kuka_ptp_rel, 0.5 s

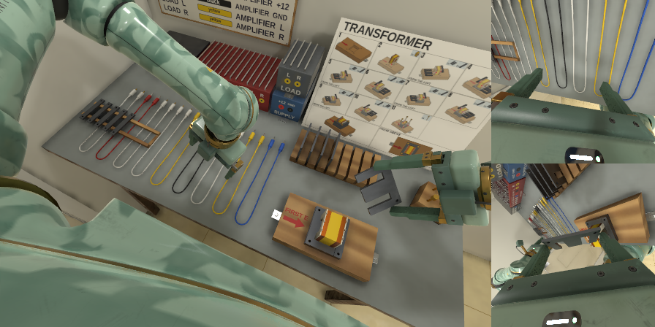R joints 78 64 -88 119 -86 54 46, 400 -140 186, 0 71 -70, -33 -67 -67, 95. L joints 104 37 -127 125 102 -94 -76, 359 230 102, 2 32 -95, -25 -92 -31, 110. Torso joints 336. Base. Head 25 60. Camera 128 29 576, 46 22 -86, 43 -90 0

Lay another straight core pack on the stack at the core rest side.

R: PTP_REL {A1 -7.40, A2 7.46, A3 -4.71, A4 6.39, A5 -2.18, A6 -9.23, A7 44.39}
R: GRIP(85.0)
L: PTP_REL {A1 -3.36, A2 19.45, A3 2.31, A4 -0.71, A5 -5.83, A6 -11.64, A7 15.88}
SET_torso({t1 -1.3})
